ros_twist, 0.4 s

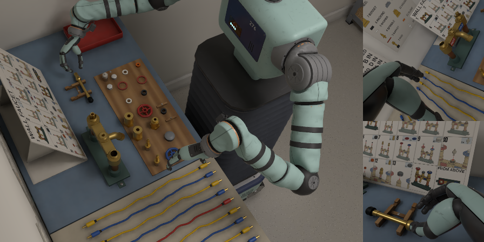R 517 -340 48, 1 69 -72, 100 0 0, 24, tips 12 21 104, 19 57 105, 5 57 105. L 410 253 245, 0 0 -100, -94 34 0, 81, tips 13 10 103, 18 -89 104, 3 -90 105. Base. Camera 813 695 1458, -32 -40 -86, -86 50 9

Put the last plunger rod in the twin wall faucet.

right_twist: {linear: {x: 0.000, y: -0.004, z: -0.008}, angular: {x: 0.01, y: 0.00, z: -0.01}}
right_gripper: {position: 0.024}
right_thumb: {thumb_x: 0.000, thumb_y: 0.000, thumb_z: 0.000}
right_index: {index_x: 0.000, index_y: 0.000, index_z: 0.000}
right_middle: {middle_x: 0.000, middle_y: 0.000, middle_z: 0.000}
left_twist: {linear: {x: 0.000, y: 0.000, z: 0.000}, angular: {x: 0.00, y: 0.00, z: 0.00}}
left_gripper: {position: 0.081}
left_thumb: {thumb_x: 0.000, thumb_y: 0.000, thumb_z: 0.000}
left_index: {index_x: 0.000, index_y: 0.000, index_z: 0.000}
left_middle: {middle_x: 0.000, middle_y: 0.000, middle_z: 0.000}
cmd_vel: {linear: {x: 0.000, y: 0.000}, angular: {z: 0.000}}
